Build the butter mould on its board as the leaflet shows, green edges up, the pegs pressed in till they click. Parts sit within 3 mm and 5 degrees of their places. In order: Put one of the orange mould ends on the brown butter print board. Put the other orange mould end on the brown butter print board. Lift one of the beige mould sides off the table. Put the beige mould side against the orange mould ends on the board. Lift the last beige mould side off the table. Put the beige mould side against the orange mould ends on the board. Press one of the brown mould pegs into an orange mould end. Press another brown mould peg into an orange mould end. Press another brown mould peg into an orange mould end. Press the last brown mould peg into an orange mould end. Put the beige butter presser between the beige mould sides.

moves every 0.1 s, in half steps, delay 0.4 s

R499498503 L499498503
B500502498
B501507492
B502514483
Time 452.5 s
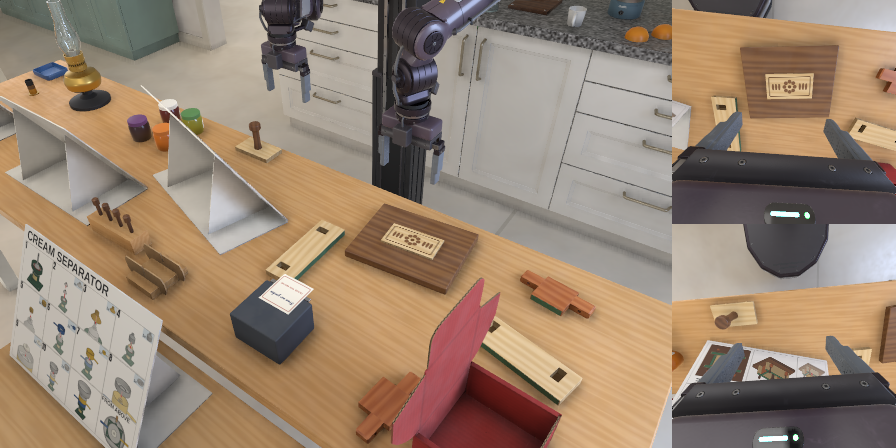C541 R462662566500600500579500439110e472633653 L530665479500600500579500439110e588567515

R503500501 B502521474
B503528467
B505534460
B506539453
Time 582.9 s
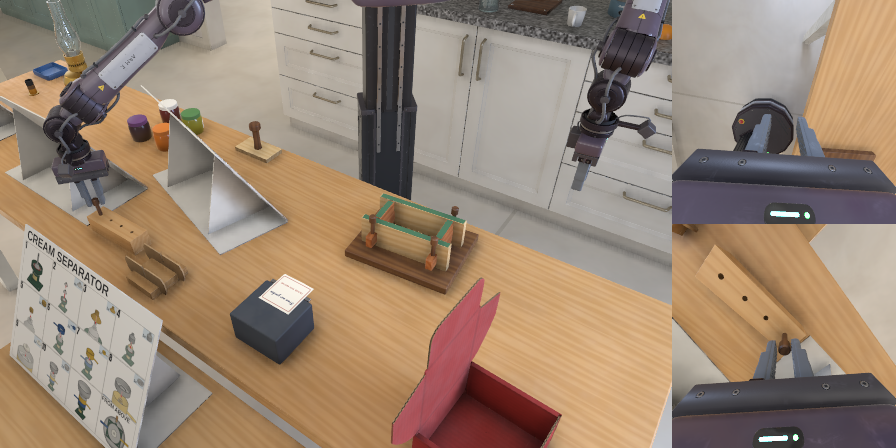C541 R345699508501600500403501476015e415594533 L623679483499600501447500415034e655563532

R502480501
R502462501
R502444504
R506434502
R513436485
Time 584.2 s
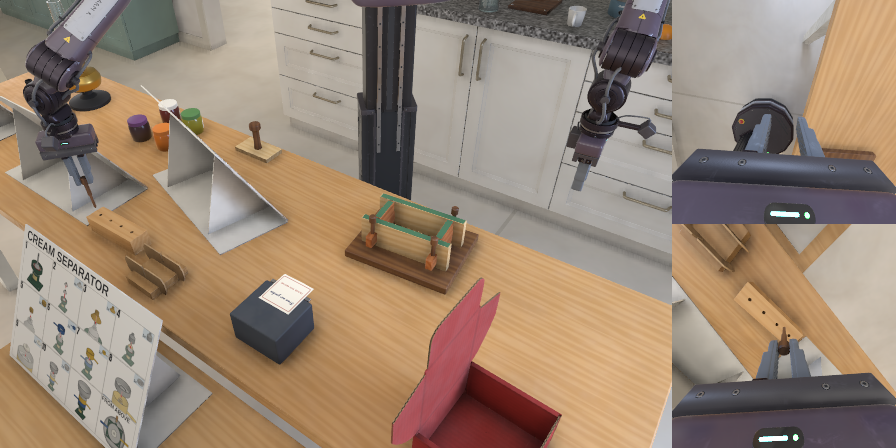C541 R349674497500600500403500476014e405567534 L623679483499600501447500415034e655563532

R585444439
R606462443
R617476458
R624484473
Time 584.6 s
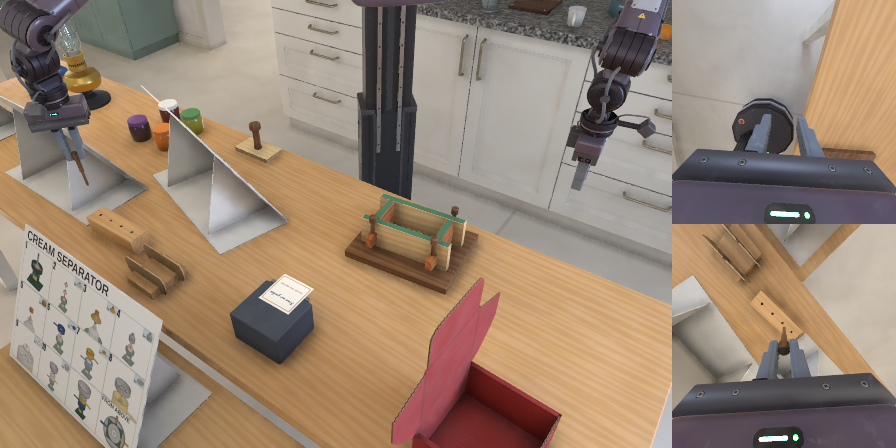C541 R354655492500600500403500476014e403559542 L623679484499600501447500415034e655563532

R626490481
R626496488
R628502492
R630504493
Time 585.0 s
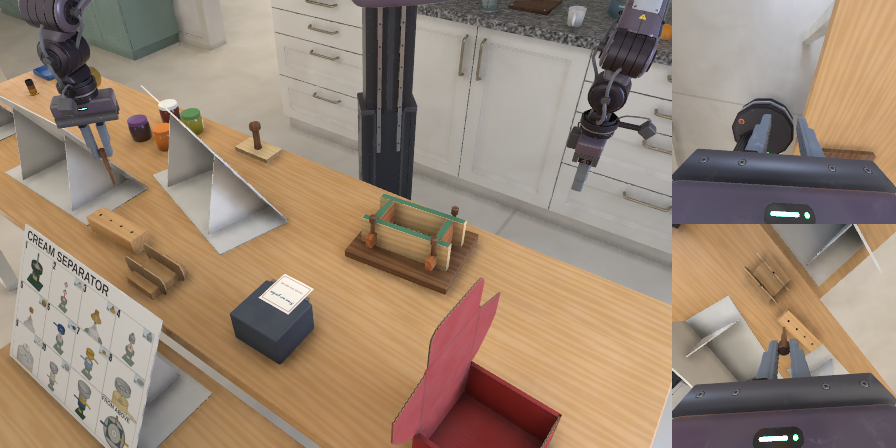C541 R377648480500600500403500476014e402558547 L623679483499600501447500415034e655563532

R629506498
R629508502
R626512505
R626514510
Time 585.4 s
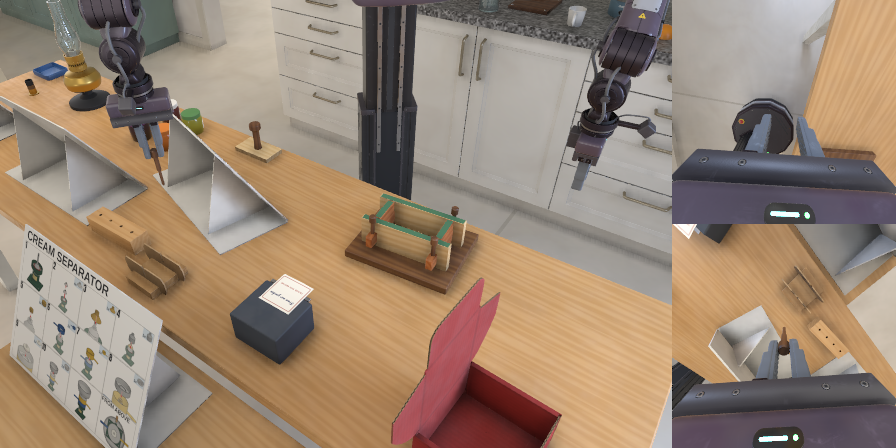C541 R405648478500600500403500476014e401558548 L623679483499600501447500415034e655563532

R626514513e518494437
R624516513e526490429
R623518515
R622520519
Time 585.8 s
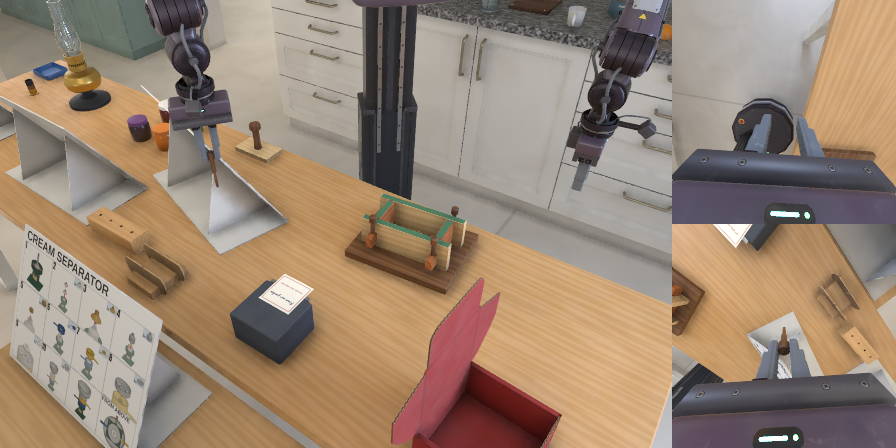C541 R433650478500600500403500476014e402558542 L623679483499600501447500415034e655563532

R623522525
R622526527
R621528528e574518408
R617530533e585522413
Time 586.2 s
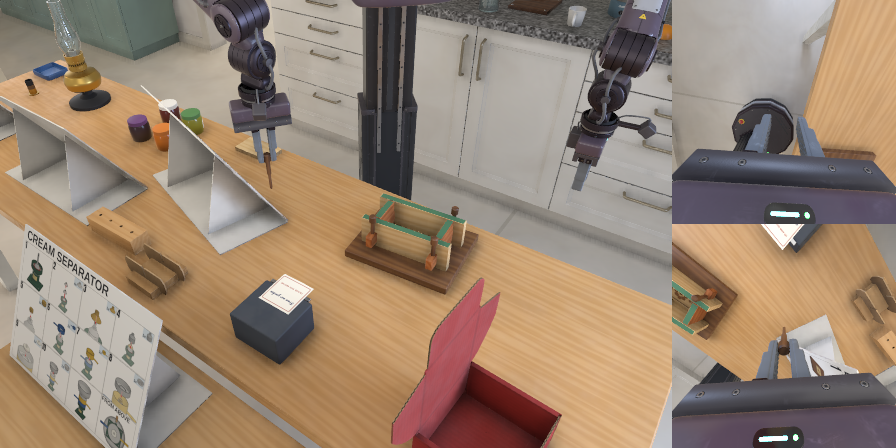C541 R461654480500600500403500476014e408557527 L623679483499600501447500415034e655564532

R614532538e591528422
R615534541
R611538543
R604538546
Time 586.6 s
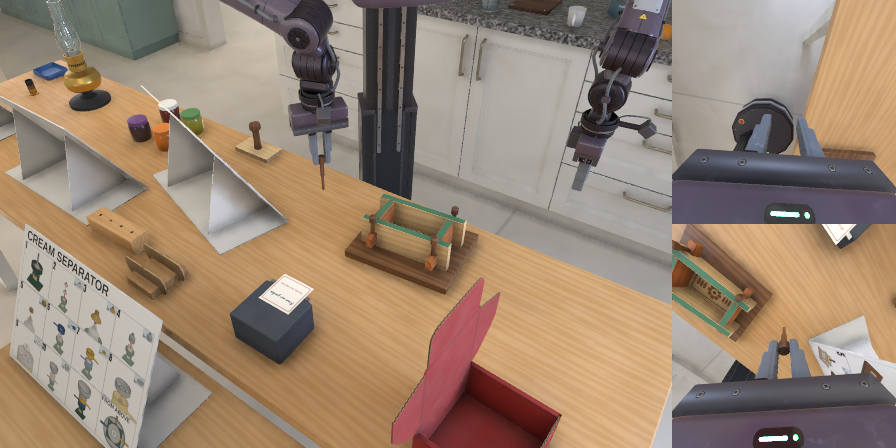C541 R488661486500600500403500476014e421560507 L623679483499600501447500415034e655564532

R594536546
R568526536
R540516522
R517508511
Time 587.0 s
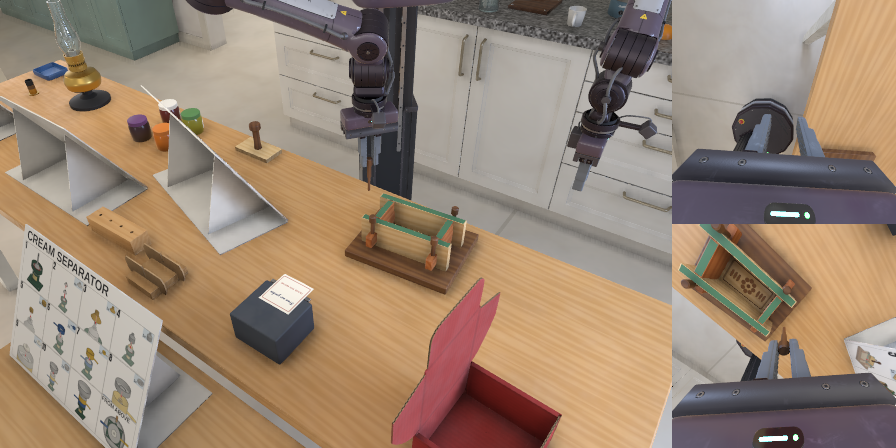C541 R513669495500600500403500476014e443568491 L623679483499600501447500415034e655564532

hold
hold
R496498502
hold
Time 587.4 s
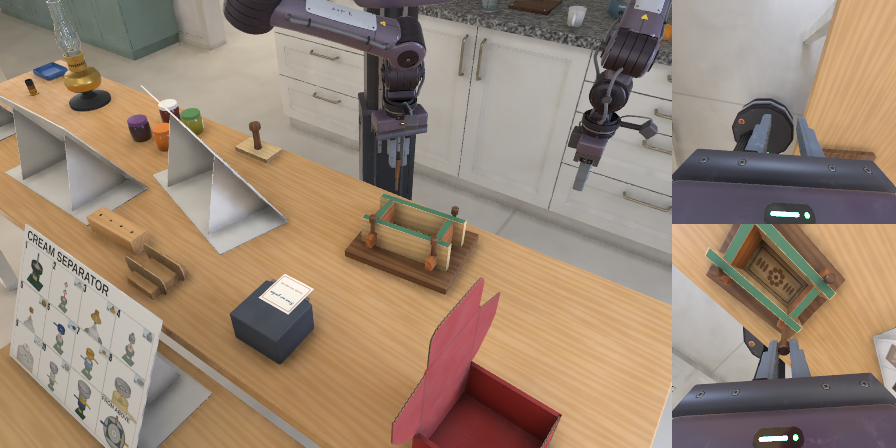C541 R527674501500600500403500476014e459576487 L623679483499600501447500415034e655564532

hold
hold
hold
R494500501
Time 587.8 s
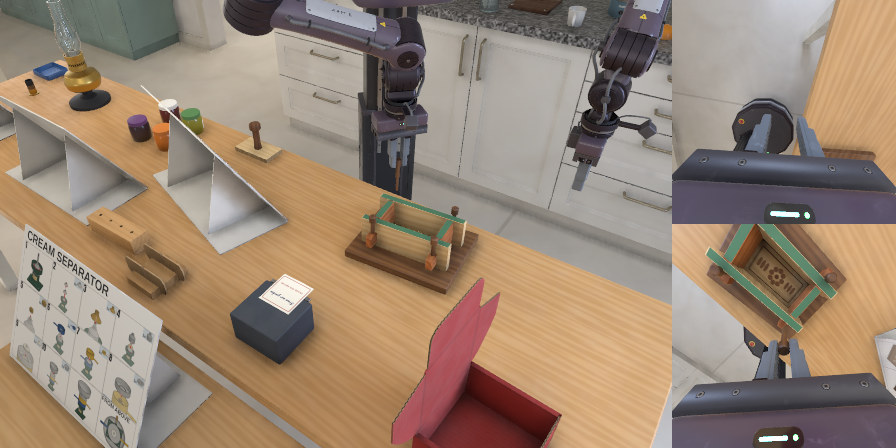C541 R526674501500600500403500476014e460576487 L623679483499600501447500415034e655564532

R493500500
R494500501
hold
hold
R500510507496500502500
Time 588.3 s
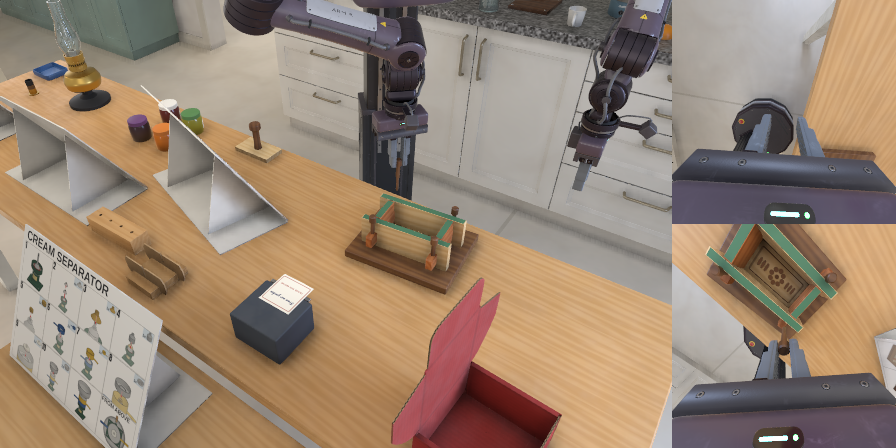C541 R526674501500600500403500476014e460576487 L623679483499600501447500415034e655564532

R501522510492500504500
R499534509492500504500
R498542506e518518502
R499538502
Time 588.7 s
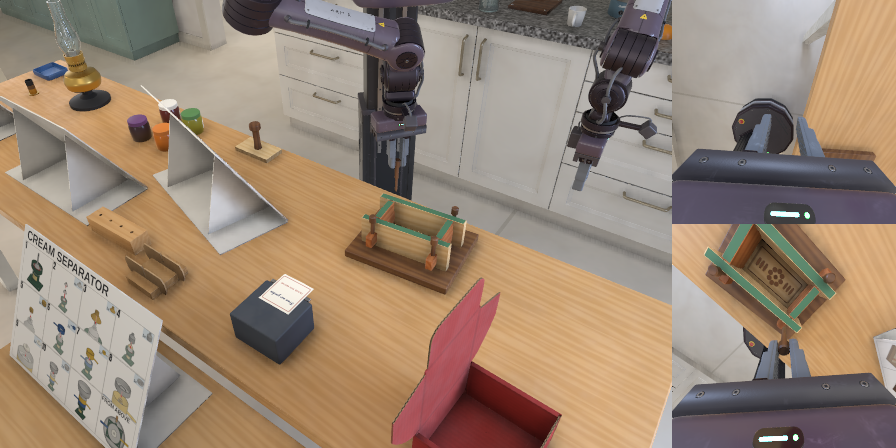C541 R526675501500600500403500476014e459576487 L623679483499600501447500415034e655564532

R497528501
R496518502
R497512501
R499506502
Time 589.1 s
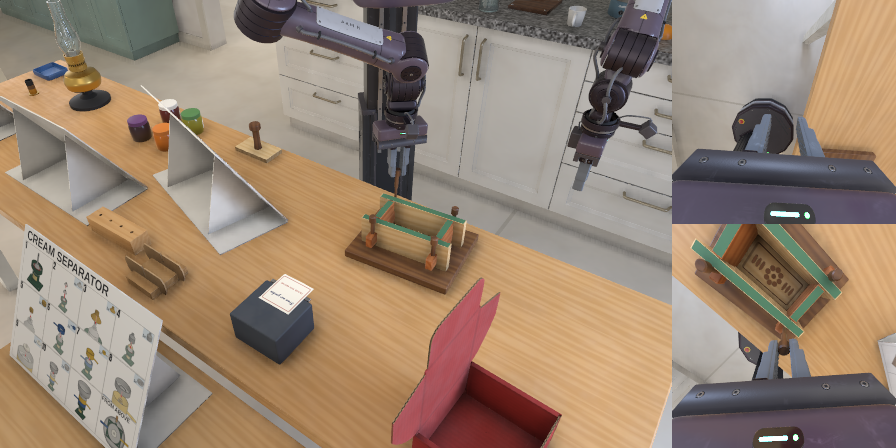C541 R526683502497600496403496476014e464580487 L623679483499600501447500415034e655564532

R498502503
hold
hold
hold
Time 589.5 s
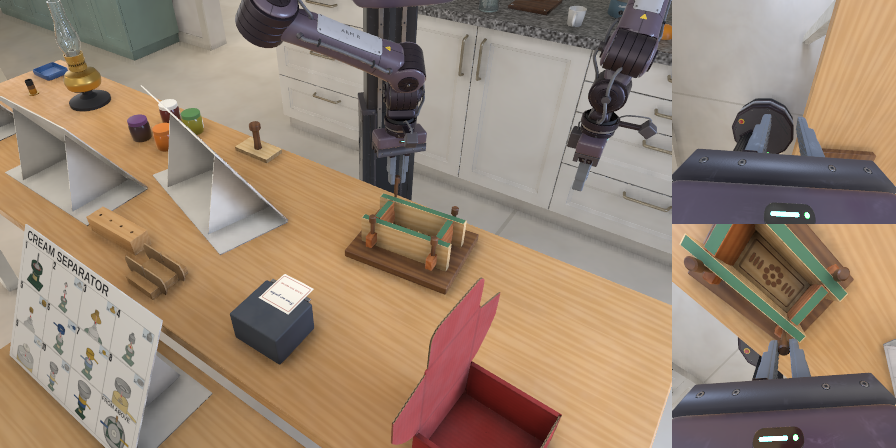C541 R526687502498600496403497476014e465582488 L623679483499600501447500415034e655564532

R497508501501500498500
R497518501502500497500
R496524499505500496500
R495522497505500496500
R494524498504500498500
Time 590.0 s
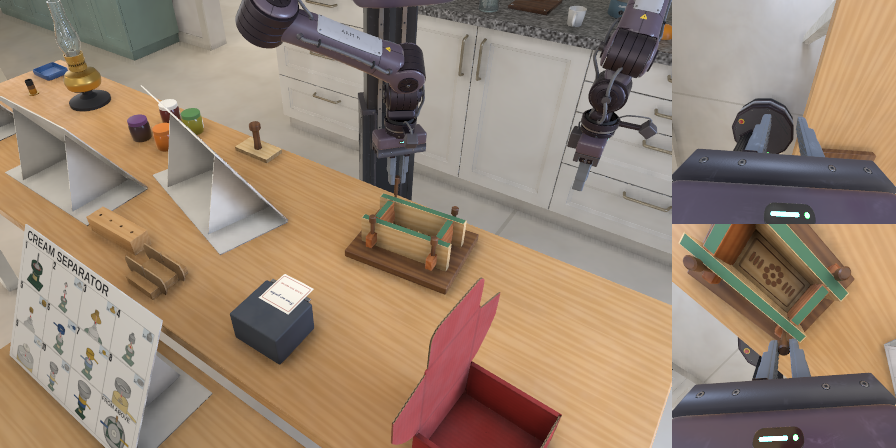C541 R526687502498600496403497476014e465583488 L623679483499600501447500415034e655564532

R496526499
R496530502
R496526502
R496518502
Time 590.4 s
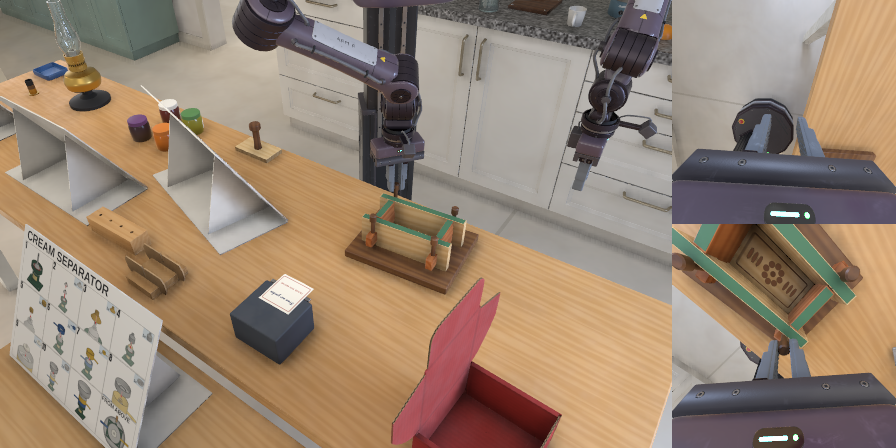C541 R526692501500600499403500476014e463584489 L623679483499600501447500415034e655564532

hold
hold
R497506501
R497502501500500500526
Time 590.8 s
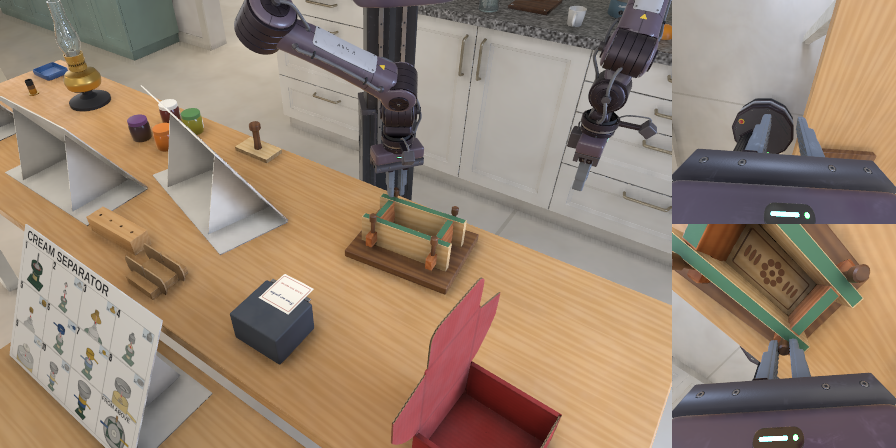C541 R526696501500600500403500476014e463586489 L623679483499600501447500415034e655564532

hold
hold
hold
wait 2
R499496502
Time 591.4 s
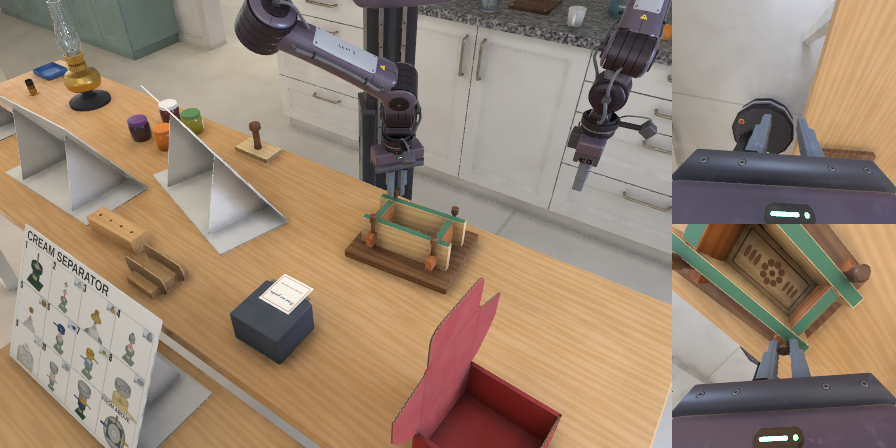C541 R526696501500600500403500475014e463586489 L623679483499600501447500415034e655564532

R499482502
R495466504500504500517
R478460522500516500500
R457462539500530500500
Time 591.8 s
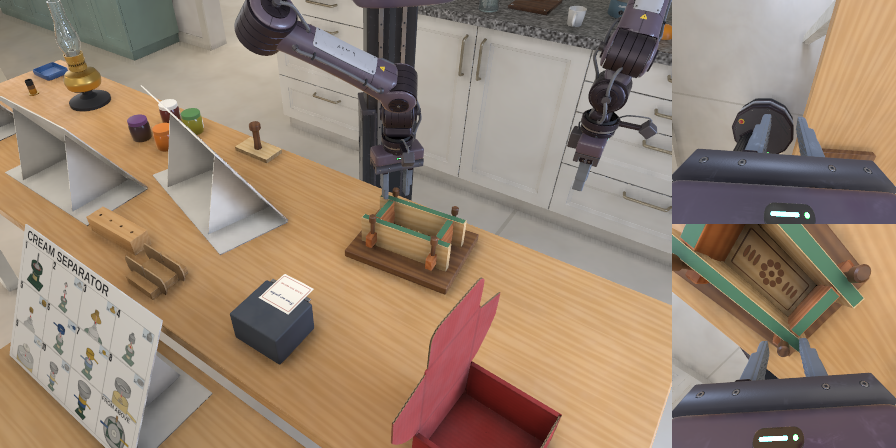C541 R526696501500600500403500476040e463587490 L623679483499600501447500415034e655564532

R432478562500548500500
R416494578500562500500e421508531
R408500587500566500500
R409500588500568500500
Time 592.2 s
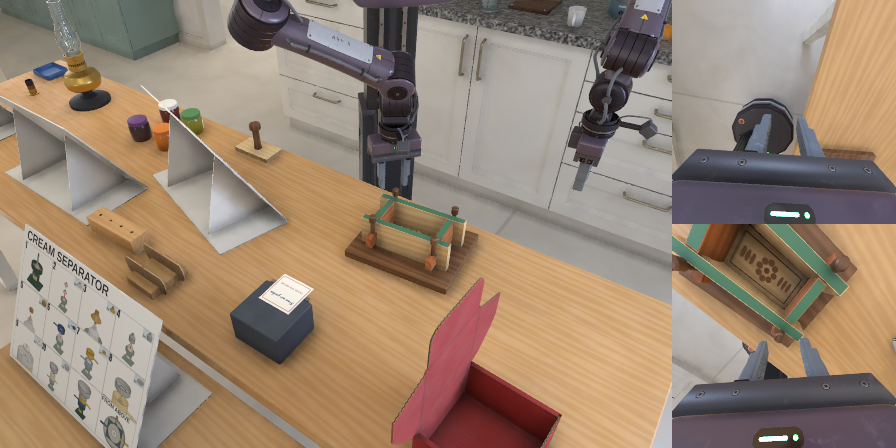C541 R523689504500600500401500484050e460584489 L623679483499600501447500415034e655564532

R409500588500568500500
R409500586500568500500
R408502587500568500500e386482612
R409502588501568498500e388462634
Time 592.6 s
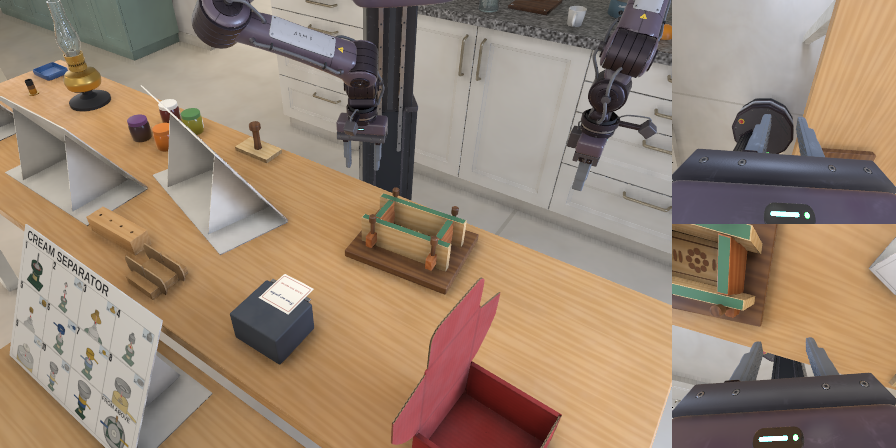C541 R505687521500600500405500530057e443586496 L623679483499600501447500415034e655564532

R410500587501566498500e401444650
R413500583500566500500e424434649
R411502582498566499500e451428624
R409500581497568501500e472430588
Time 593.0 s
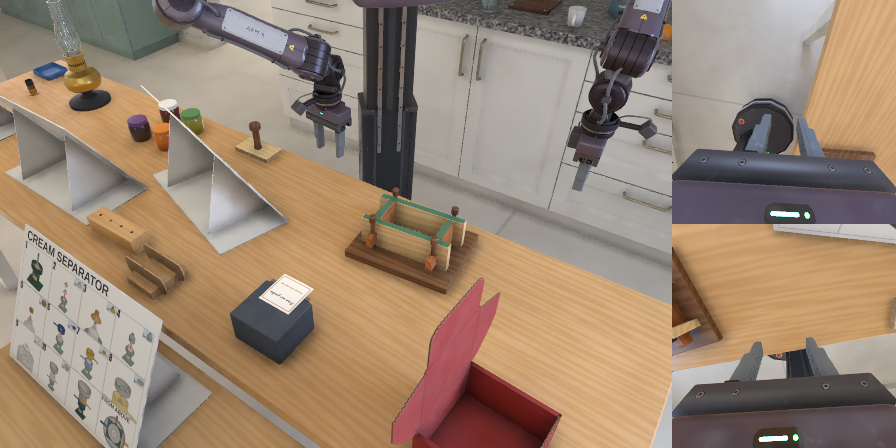C541 R485687540500600500433500574057e420585516 L623679483499600501447500415034e655564532

R408500580497568501500
R409500581498568499500
R408500583500568500500
R411500585500566500500
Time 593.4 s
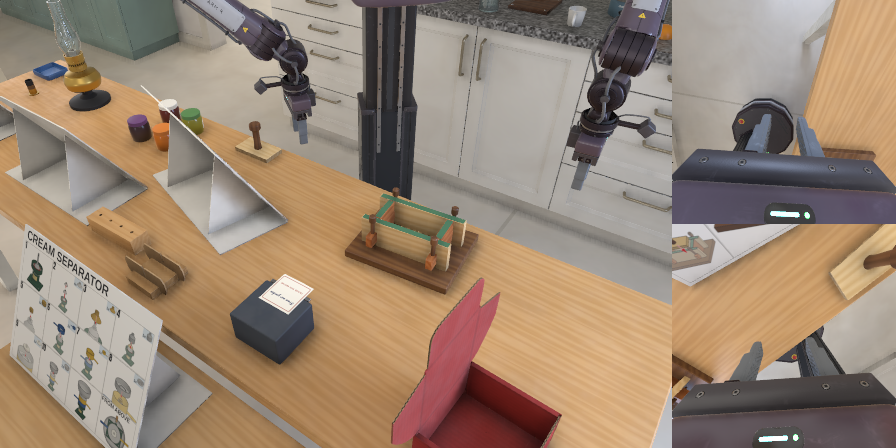C541 R465687559500600501478500598057e403571546 L623679484499600501447500415034e655564532

R423500576500558500500
R437500561500548500500
R457500543500534500500
R475500527500520500500
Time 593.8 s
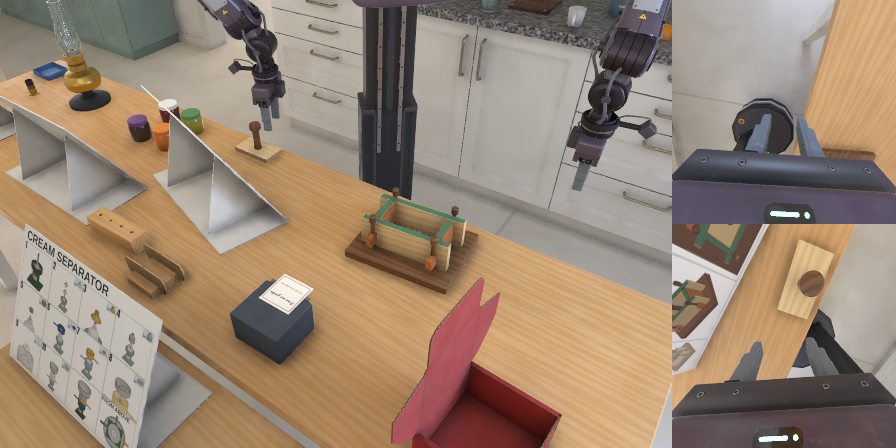C541 R445687577500600500530500596057e401559555 L623679483499600501447500415034e655564532

R489500512
R498500506500502500500
hold
hold
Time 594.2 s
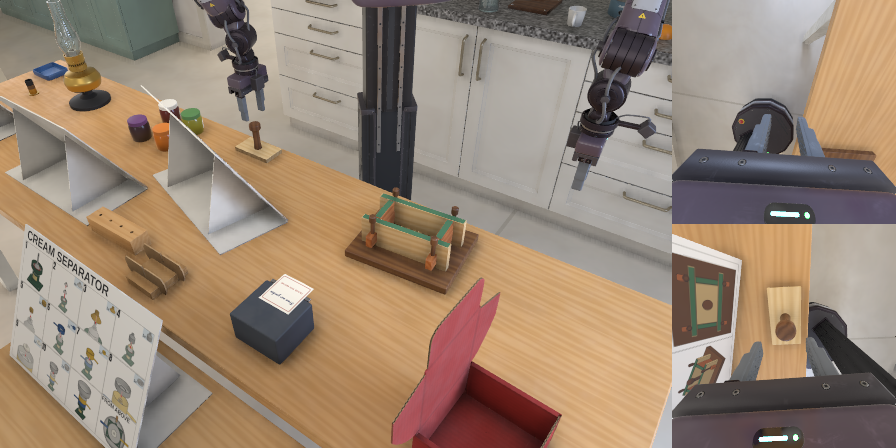C541 R432687589501600500560500580057e401558556 L623679483499600501447500415034e655564532

hold
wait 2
R503502502
hold
R502500501
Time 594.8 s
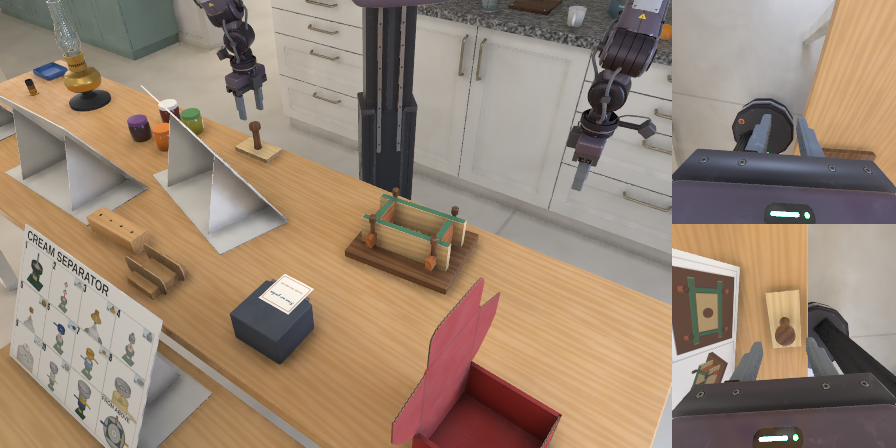C541 R432687590501600500560500580057e401558556 L623679483499600501447500415034e655564532

hold
hold
R501512503
R501528503
R501542503
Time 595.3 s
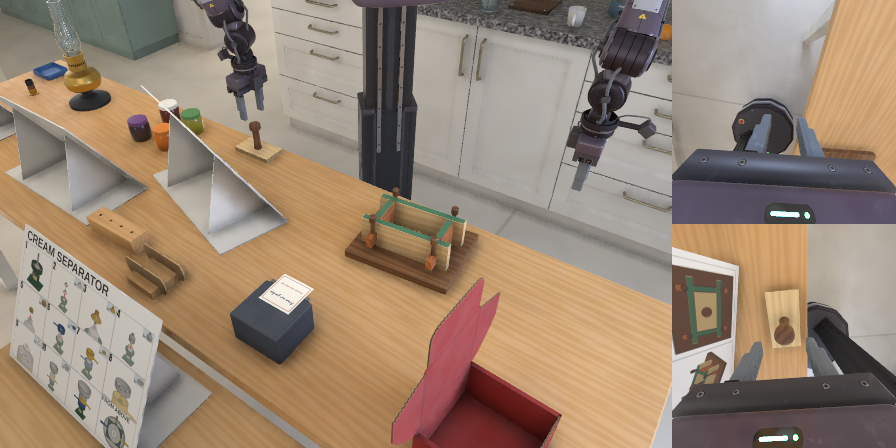C541 R432688590501600500560500580057e401558556 L623679483499600501447500415034e655564532

R501550503e507552497
R503546502e504540501
R501532506501500503500
R502518501
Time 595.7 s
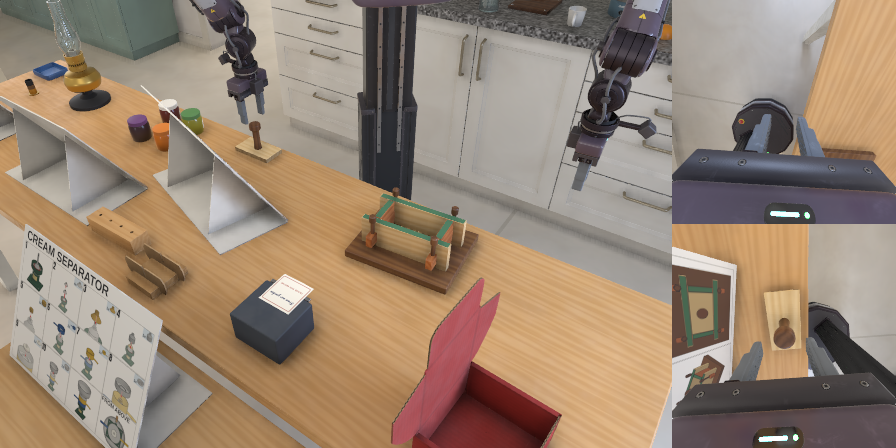C541 R432692590500600500560500580057e401562555 L623679483499600501447500415034e655564532

R502504501500500500500
hold
R499500502500500500460
R501500503500500500460
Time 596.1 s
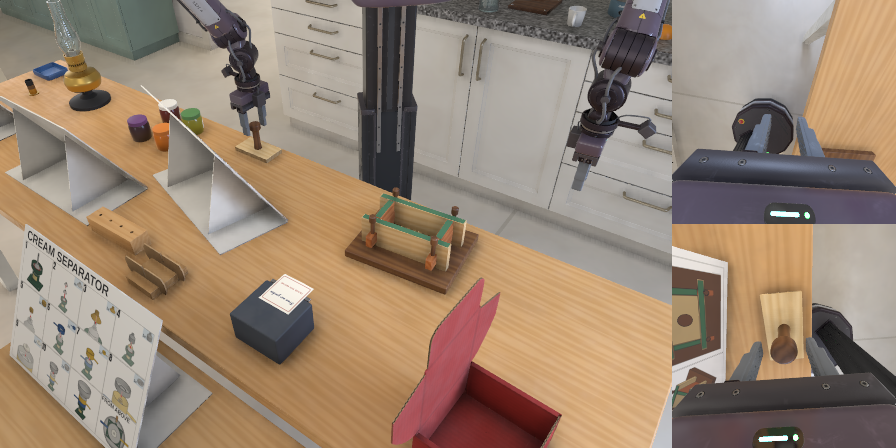C541 R433701590500600500560500580057e402571555 L623679483499600501447500415034e655564532

R502500501500500500460
hold
R501500503500500500460
R501498503500500500464
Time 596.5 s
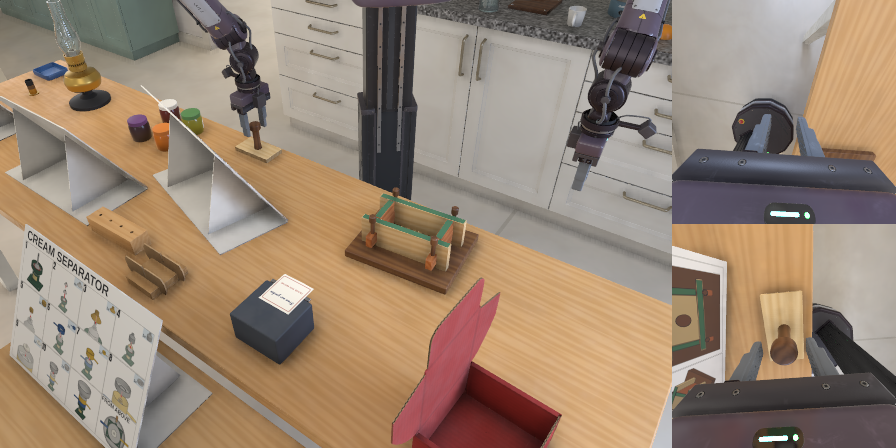C541 R433701590500600500560500580057e402572555 L623679483499600501447500415034e655564532

hold
hold
hold
hold
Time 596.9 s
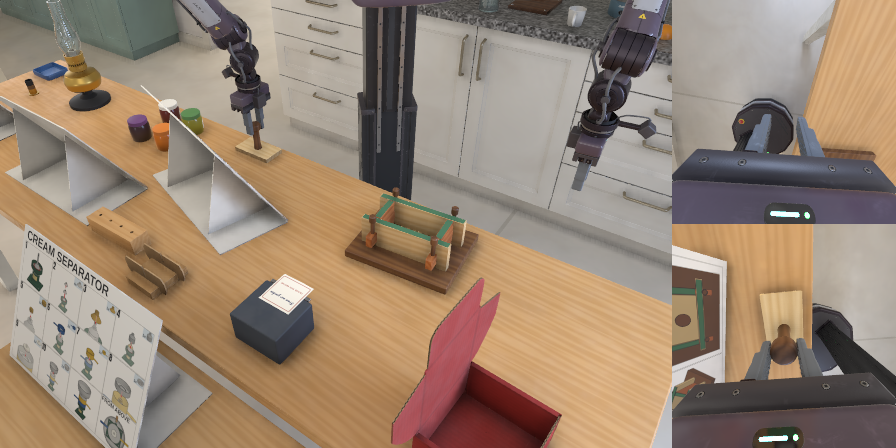C541 R433701590500600500560500580032e402572555 L623679483499600501447500415034e655564532

hold
R502484501
R505466496
R518452473
R534444446
R549446424
R557452408500498500500
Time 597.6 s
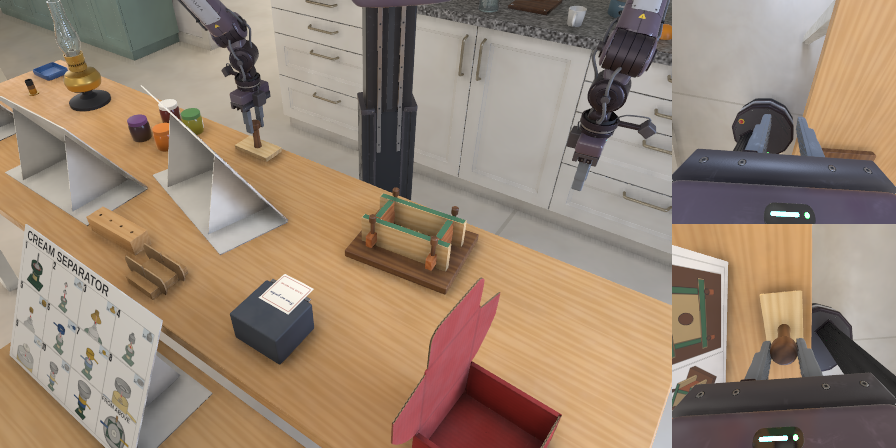C541 R433699590500600500560500580032e402571555 L623679483499600501447500415034e655564532

R561456406
R564458405
R565462407
R567464408498498499500
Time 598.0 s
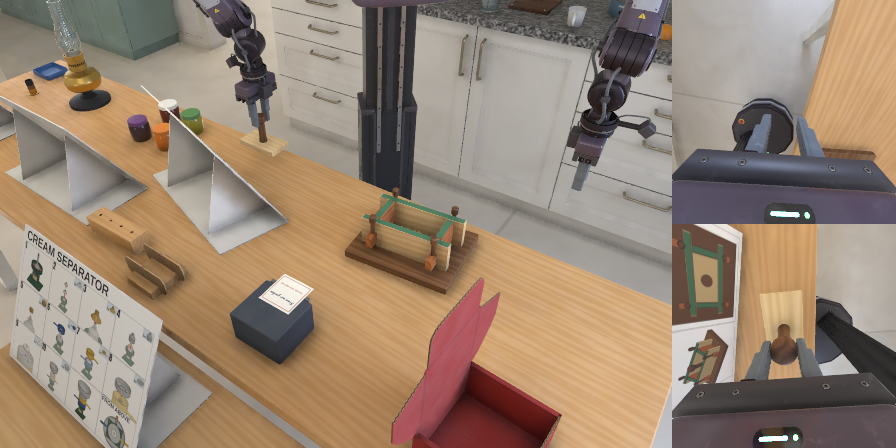C541 R441687576500600500560500580032e401557555 L623679483499600501447500415034e655564532

R569468412
R568470413501498498500
R568470413
R567472415501498503500
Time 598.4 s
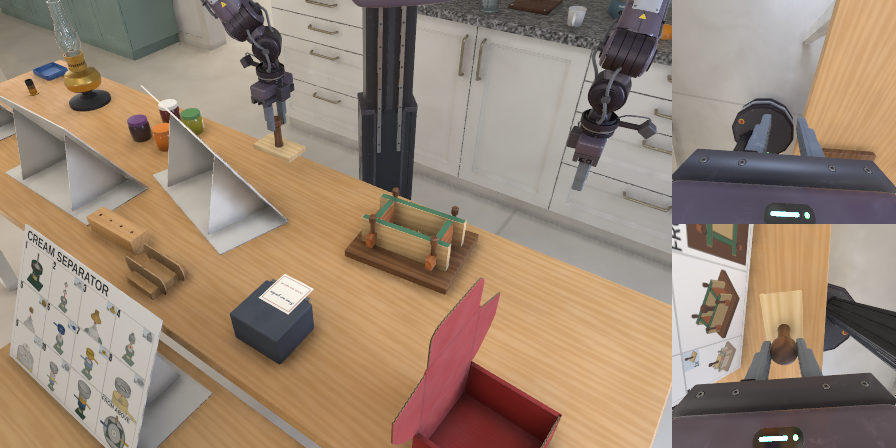C541 R455678555500600500560500580032e401551556 L623679483499600501447500415034e655564532

R570474414
R574474412500498500500e561586384
R580476414e573550370
R580478417502498501500e582516367
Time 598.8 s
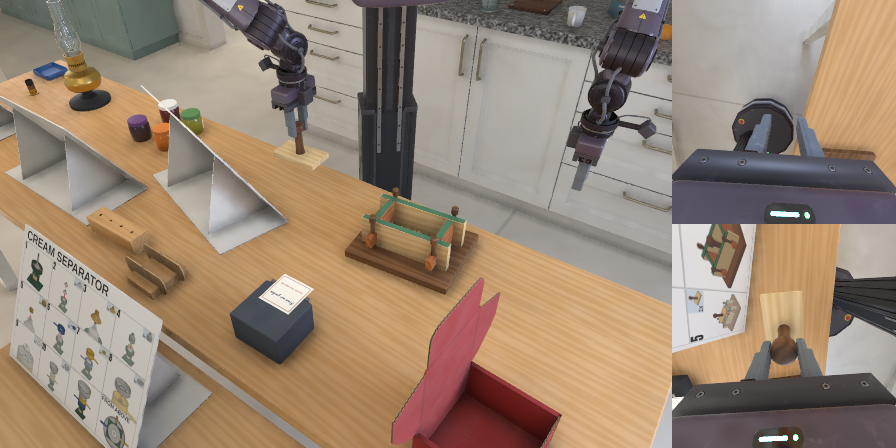C541 R471672534501600500558500581032e402564549 L623679483499600501447500415034e655564532

R580480417e588484373
R582482413500498500500e590460384
R586484415498496499500e592446398
R586486418e600436413
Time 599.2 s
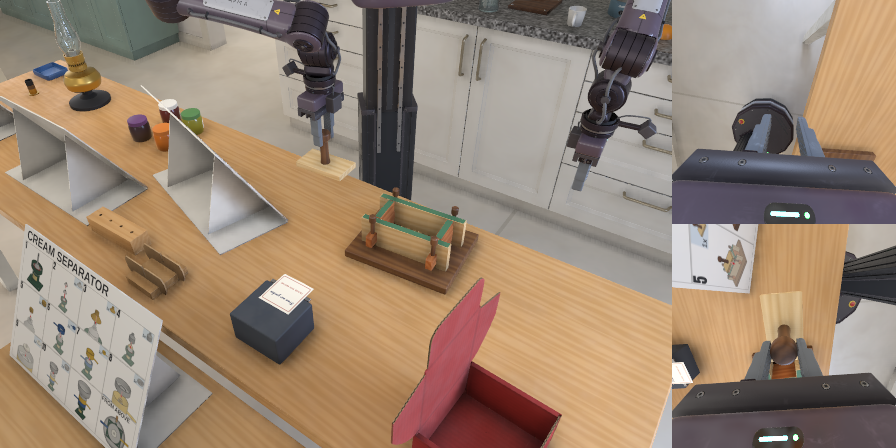C541 R487666514500600500557500582032e413583524 L623679483499600501447500415034e655564532

R589492422498498499500e608430426
R592498424498496499500e612438441
R592512442e606476460
R589526461498498499500
